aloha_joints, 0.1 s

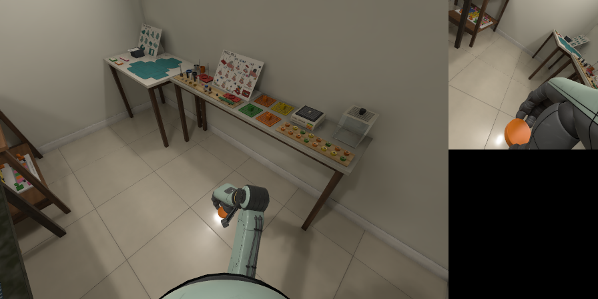R joints 14 3 125 28 -100 -38, 511 0 88, 0 0 -100, 81 58 0, 40, tips 19 26 149, 31 85 150, 8 84 150, -13 52 67. Torso joints 630. Base. Head 0 44. Camera 113 -1 814, 72 0 -70, 0 -100 0
[0.246, 0.051, 2.178, 0.483, -1.753, -0.665, 0.34, 0.019, 0.026, 0.149, 0.031, 0.085, 0.150, 0.008, 0.084, 0.150, -0.013, 0.052, 0.067, 0.630, 0.000, 0.000, 0.000, 0.001, 0.769]

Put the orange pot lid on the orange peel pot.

[0.246, 0.051, 2.179, 0.483, -1.753, -0.664, 0.22, 0.022, 0.053, 0.142, 0.029, 0.068, 0.146, 0.008, 0.072, 0.146, -0.013, 0.052, 0.067, 0.630, 0.054, 0.002, 0.065, 0.001, 0.770]
